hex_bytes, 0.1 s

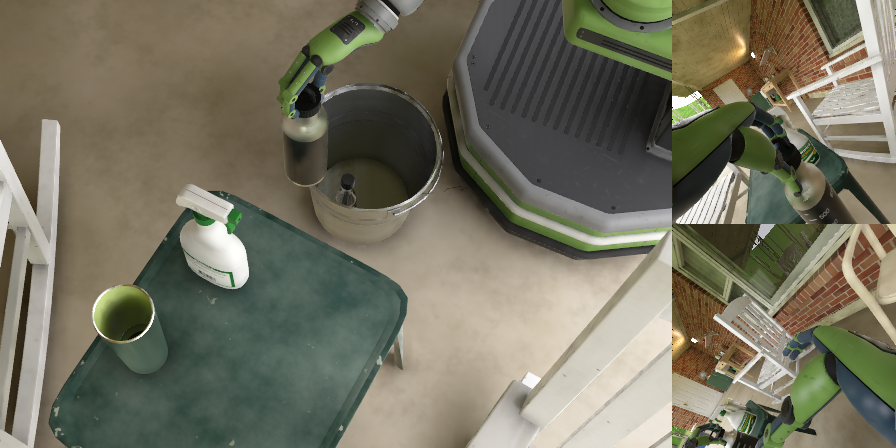R 32 1098 1244, -19 14 -97, -98 6 20, 118, tips 15 -28 141, 23 110 144, 6 110 144. L -5 1181 703, -33 89 -33, 63 47 62, 50, tips 15 -8 147, 23 -72 144, 6 -73 144. Camera 1834, 3 92 39, 100 -3 0

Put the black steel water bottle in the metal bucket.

800800800800800800000800800800800800800800800800844916834800800800B51800800800800800800800800800
